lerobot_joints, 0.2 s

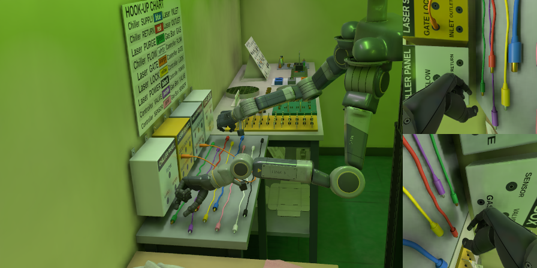R joints 46 53 -89 75 -6 -71 32, 605 -364 54, 5 -71 -70, 100 1 6, 10, tips 15 29 124, 15 64 125, 6 44 75, -10 40 66, -21 39 60. L joints 58 30 -59 79 18 -32 -47, 629 367 56, 51 54 -67, -80 59 -13, 17, tips 15 -25 125, 15 -69 125, 6 -44 74, -10 -40 66, -21 -39 59. Torso joints 647. Base. Camera 266 1499 730, 23 -91 -34, -97 -21 -8
{"right_j1.pos": 46.4, "right_j2.pos": 52.9, "right_j3.pos": -89.1, "right_j4.pos": 74.9, "right_j5.pos": -5.7, "right_j6.pos": -70.5, "right_j7.pos": 31.7, "right_grip.pos": 10, "right_thumb_x.pos": 14.8, "right_thumb_y.pos": 28.9, "right_thumb_z.pos": 124.3, "right_index_x.pos": 15.3, "right_index_y.pos": 64.2, "right_index_z.pos": 125.4, "right_middle_x.pos": 6.1, "right_middle_y.pos": 43.6, "right_middle_z.pos": 74.5, "right_ring_x.pos": -9.8, "right_ring_y.pos": 40.1, "right_ring_z.pos": 66.0, "right_little_x.pos": -21.3, "right_little_y.pos": 38.8, "right_little_z.pos": 59.9, "left_j1.pos": 58.4, "left_j2.pos": 29.7, "left_j3.pos": -59.4, "left_j4.pos": 78.8, "left_j5.pos": 17.9, "left_j6.pos": -32.2, "left_j7.pos": -47.0, "left_grip.pos": 17, "left_thumb_x.pos": 14.6, "left_thumb_y.pos": -24.9, "left_thumb_z.pos": 124.5, "left_index_x.pos": 15.0, "left_index_y.pos": -69.1, "left_index_z.pos": 125.5, "left_middle_x.pos": 6.2, "left_middle_y.pos": -43.7, "left_middle_z.pos": 74.0, "left_ring_x.pos": -10.0, "left_ring_y.pos": -40.4, "left_ring_z.pos": 65.8, "left_little_x.pos": -21.1, "left_little_y.pos": -39.3, "left_little_z.pos": 59.4, "t1.pos": 646.8, "forward.pos": 0.0, "left.pos": 0.0, "turn_left.pos": 0.0}

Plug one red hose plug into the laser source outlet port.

{"right_j1.pos": 46.4, "right_j2.pos": 53.0, "right_j3.pos": -89.1, "right_j4.pos": 75.0, "right_j5.pos": -5.6, "right_j6.pos": -70.4, "right_j7.pos": 31.6, "right_grip.pos": 11, "right_thumb_x.pos": 14.5, "right_thumb_y.pos": 28.7, "right_thumb_z.pos": 124.9, "right_index_x.pos": 14.7, "right_index_y.pos": 64.5, "right_index_z.pos": 125.6, "right_middle_x.pos": 5.7, "right_middle_y.pos": 43.5, "right_middle_z.pos": 74.3, "right_ring_x.pos": -9.9, "right_ring_y.pos": 40.0, "right_ring_z.pos": 66.1, "right_little_x.pos": -21.1, "right_little_y.pos": 38.8, "right_little_z.pos": 60.0, "left_j1.pos": 62.9, "left_j2.pos": 34.1, "left_j3.pos": -66.6, "left_j4.pos": 77.2, "left_j5.pos": 31.6, "left_j6.pos": -28.7, "left_j7.pos": -56.0, "left_grip.pos": 17, "left_thumb_x.pos": 14.7, "left_thumb_y.pos": -24.7, "left_thumb_z.pos": 124.6, "left_index_x.pos": 15.1, "left_index_y.pos": -69.1, "left_index_z.pos": 125.8, "left_middle_x.pos": 5.8, "left_middle_y.pos": -43.1, "left_middle_z.pos": 73.7, "left_ring_x.pos": -10.1, "left_ring_y.pos": -40.5, "left_ring_z.pos": 65.3, "left_little_x.pos": -20.8, "left_little_y.pos": -39.3, "left_little_z.pos": 59.5, "t1.pos": 646.6, "forward.pos": 0.0, "left.pos": 0.0, "turn_left.pos": 0.0}
